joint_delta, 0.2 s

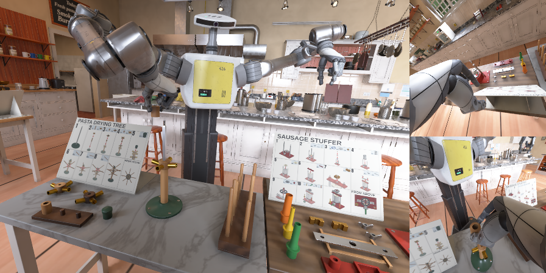R joints 91 69 -107 82 -32 98 100, 483 -302 381, -54 -21 -81, -35 94 -2, 11, tips 15 31 134, 17 69 135, 7 48 68, -11 47 60. L joints 92 122 -75 122 -79 65 -156, 427 421 503, 0 0 -100, -100 0 0, 24, tips 14 -23 134, 17 -78 135, 7 -47 80, -11 -43 71. Torso joints 793. Base. Camera 1129 -312 471, -93 26 -27, 26 97 6

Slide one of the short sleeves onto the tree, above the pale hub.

R498502510526526453544489t502521494i503480493m500500500r500500500 L500500500500500500500501t500500500i499499500m500500500r500500500 B500500500
